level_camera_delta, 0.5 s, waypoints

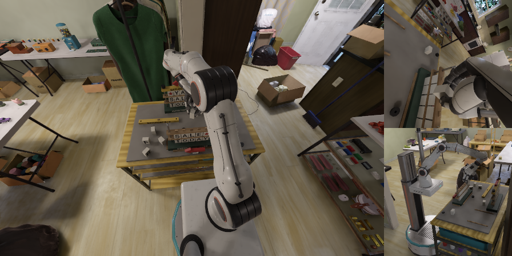R 6 551 532, -12 92 -37, 95 0 -31, 21, tips 22 46 176, 34 88 178, 9 89 177, -14 61 79, -31 59 72. Base. Head -6 53. Camera 798, 0 80 60, 100 0 0

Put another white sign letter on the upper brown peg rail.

R543502472497567500485t504526491i498486495m499488495r500500500l501500500 B500500500
